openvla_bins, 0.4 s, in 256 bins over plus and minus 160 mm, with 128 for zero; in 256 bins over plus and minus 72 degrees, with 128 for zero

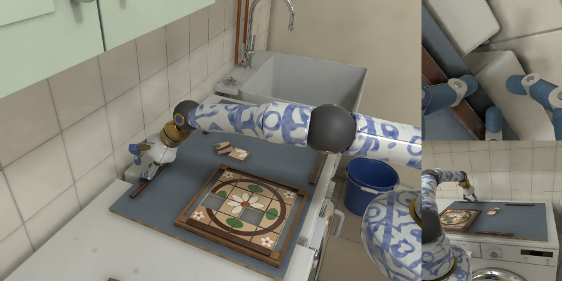R -186 77 995, -53 54 65, 2 -76 65, 33, tips 0 -25 146, 21 13 147, -19 14 146. Base. Camera 651, 2 -83 -55

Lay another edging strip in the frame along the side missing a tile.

166 139 113 128 128 128 62 128 128 128 128 128 128 126 128 128 128 128 128
